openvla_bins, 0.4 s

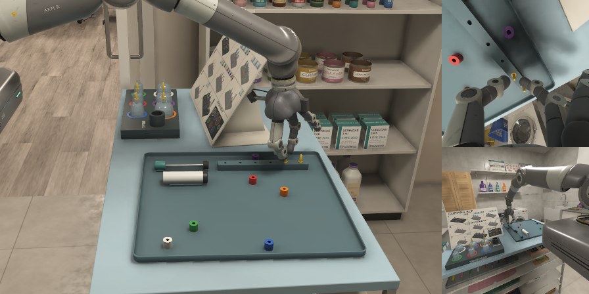R 172 5 1390, 10 87 48, 55 -45 70, 16, tips 0 -22 176, 30 121 160, 0 18 178, -30 125 157. Base. Camera 703, 3 -89 -46

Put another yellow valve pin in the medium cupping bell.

128 136 132 128 128 128 0 128 133 128 128 128 128 128 123 128 128 128 128 128 128 128
